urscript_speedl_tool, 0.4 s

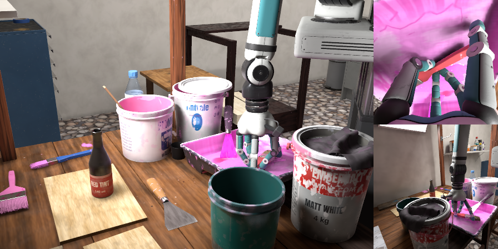R 190 478 904, 5 100 -8, -84 8 54, 12, tips 0 -16 147, 96 -31 142, 8 10 146, -7 11 146, -90 -29 145. Camera 544, 0 38 93, 100 0 0

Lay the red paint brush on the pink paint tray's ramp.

speedl(in_tool([0.000, 0.001, 0.013, 0.00, 0.00, 0.00]), a=5)
rq_move(255)
set_thumb([0.000, 0.000, 0.000])
set_index([0.000, 0.000, 0.000])
set_middle([0.000, 0.000, 0.000])
set_ring([0.000, 0.000, 0.000])
set_little([0.000, 0.000, 0.000])
